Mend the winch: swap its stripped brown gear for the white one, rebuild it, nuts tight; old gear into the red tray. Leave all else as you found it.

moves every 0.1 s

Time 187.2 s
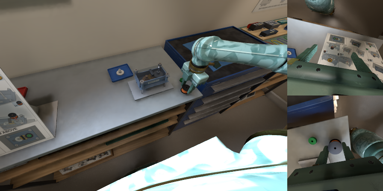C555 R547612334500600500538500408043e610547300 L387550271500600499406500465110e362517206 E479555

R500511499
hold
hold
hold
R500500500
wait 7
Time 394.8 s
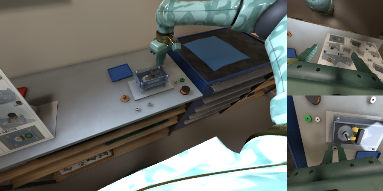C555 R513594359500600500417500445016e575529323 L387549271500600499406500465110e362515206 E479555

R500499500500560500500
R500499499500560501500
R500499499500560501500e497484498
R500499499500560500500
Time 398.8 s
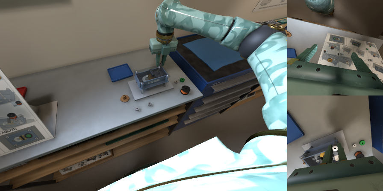C555 R513594359500600500599500512016e576545323 L387549270500600499406500465110e362515206 E479555

R500499499500560500500
R500499499500560500500
R500499499500560500500
R500499499500560500500
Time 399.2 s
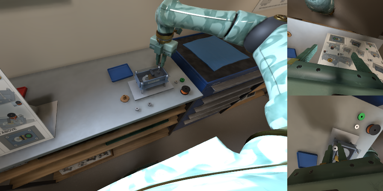C555 R514594359500600500572500430016e576540323 L387549270500600499406500465110e362515206 E479555

R500499499500560501500e500485500
R500499499500560501500
R500499499500560500500
R500499499500560500500
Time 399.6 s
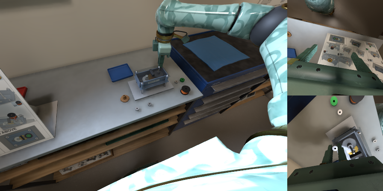C555 R514594359500600501491501400016e576534323 L387549270500600499406500465110e362515206 E479555

R500499499500561500500
R500499499500561501500
R500499499500560501500
R500499499500560501500
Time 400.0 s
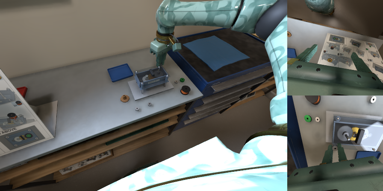C555 R514594359500600501417500445016e576529323 L387549270500600499406500465110e362515206 E479555

R500499499499560501500e496484499
R500499499499561501500
R500499500500495500500
hold
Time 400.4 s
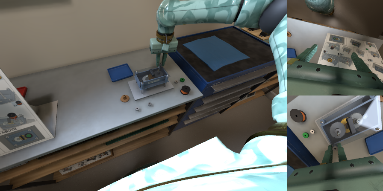C555 R514594359500600500401500484017e575525323 L387549270500600499406500465110e362515206 E479555

hold
R500499500
hold
R500499500501501500500
R500499500501519500500
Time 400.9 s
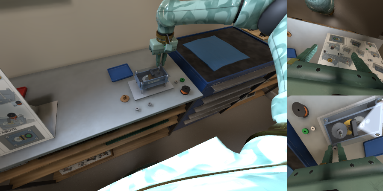C555 R513594359500600500404500471016e575526323 L387549270500600499406500465110e362515206 E479555

R500499500500543500500
R500499500500556500500
R500499500500557501500
R500499500500540501500
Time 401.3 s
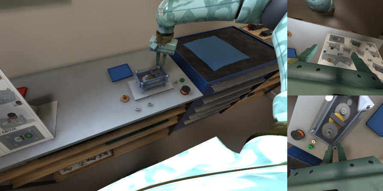C555 R513594359500600500409500541016e574522322 L387549270500600499406500465110e362515206 E479555

R500499500500518500500
hold
hold
R500499499500501500510
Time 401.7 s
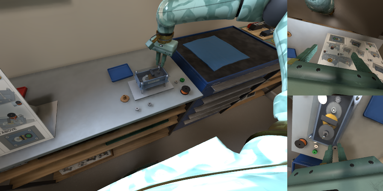C555 R513594359500600500416500554016e573521322 L387549270500600499406500465110e362515206 E479555

R500499499500501500509
hold
hold
hold
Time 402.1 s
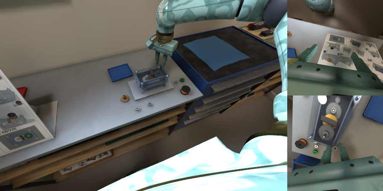C555 R513594359500600500416500555025e573521322 L387549270500600499406500465110e362515206 E479555

R500493500
R500484499
R497472488500496500500
R493465473500492500500
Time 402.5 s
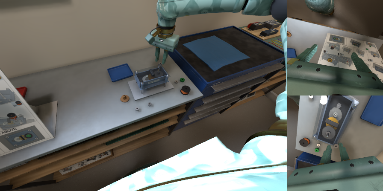C555 R512585356500600500414500552025e574518321 L387549270500600499406500465110e362515205 E479555

R488474456500486500500
R484491445500479500500
R483509441500473499500
R484521442499470499500
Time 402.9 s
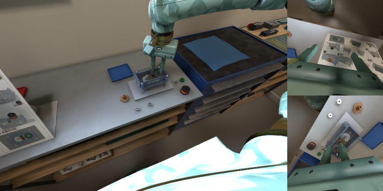C555 R506584334500600502402500522025e576514319 L387549270500600499406500465110e362515206 E479555

R485532446499469500500
R487540452499468500500
R490546463499470500500
R493548475499474500500
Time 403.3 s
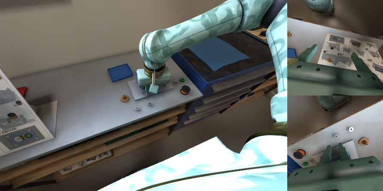C555 R501601316501600501402501478025e570522324 L387549270500600499406500465110e362515206 E479555

R496539486499480500500
R498526493500486500500
R500512498500493501500
R501504499
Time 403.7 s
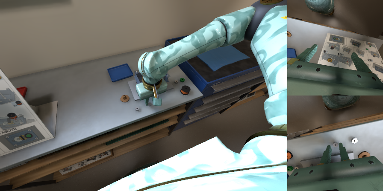C555 R500611314500600500408500462025e567531326 L387549270500600499406500465110e362515206 E479555

hold
hold
R499503500
R499508500
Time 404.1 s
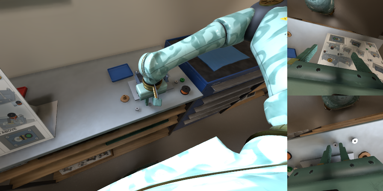C555 R500611314500600500408500462025e567531326 L387549270500600499406500465110e362515206 E479555

R499512500
R500513500
R500509500
hold
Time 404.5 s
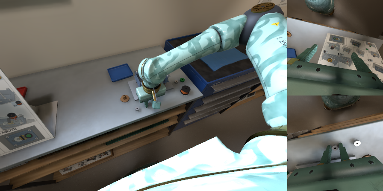C555 R500617314500600500408500462025e566535326 L387549270500600499406500465110e362515206 E479555

hold
hold
R501499500500500500484
hold
hold
